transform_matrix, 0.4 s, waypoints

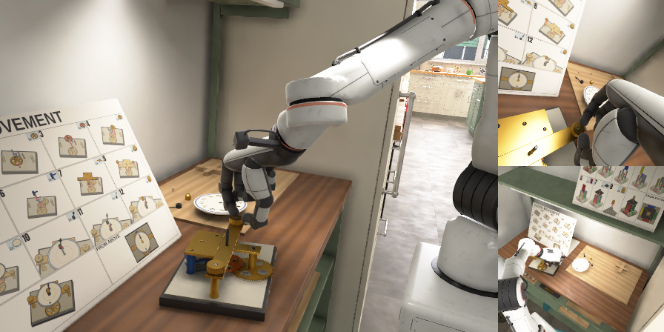R 500 279 60, 6 -1 -100, 84 -54 6, 3, tips 16 50 153, 26 83 154, 9 64 89, -15 61 79, -31 60 73. Camera 185 930 390, 40 -87 -29, -90 -44 7
matrix: 0.541 0.839 0.062 0.500 0.841 -0.541 -0.014 0.279 0.022 0.060 -0.998 0.060; gripper: 0.003; thumb: 0.016 0.050 0.153; index: 0.026 0.083 0.154; middle: 0.009 0.064 0.089; ring: -0.015 0.061 0.079; little: -0.031 0.060 0.073

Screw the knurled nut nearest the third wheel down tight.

matrix: 0.672 0.739 0.052 0.499 0.741 -0.671 -0.035 0.286 0.009 0.063 -0.998 0.059; gripper: 0.000; thumb: 0.026 0.059 0.149; index: 0.027 0.072 0.149; ring: -0.014 0.060 0.079
